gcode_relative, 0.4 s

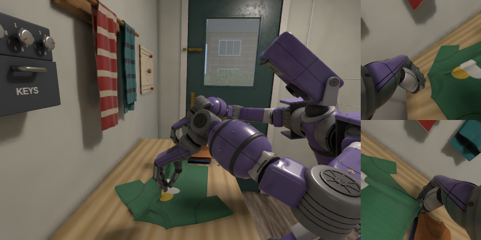R 617 -189 135, 2 0 -100, 100 0 2, 0, tips 17 48 121, 21 55 125, 5 54 125, -12 50 122. L 620 188 134, 2 0 -100, -100 0 -2, 0, tips 15 -41 123, 22 -54 126, 3 -54 125, -12 -51 122. Base. Camera 549 709 449, 7 -97 -21, -100 -7 2

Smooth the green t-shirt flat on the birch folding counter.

T1 G91 G1 X-31.8 Y-0.6 Z31.5
T2 G91 G1 X-31.9 Y0.0 Z31.5 A0.0 B0.0 C0.0 S0.2
T2 M100 (thumb) -0.3 -2.8 0.5
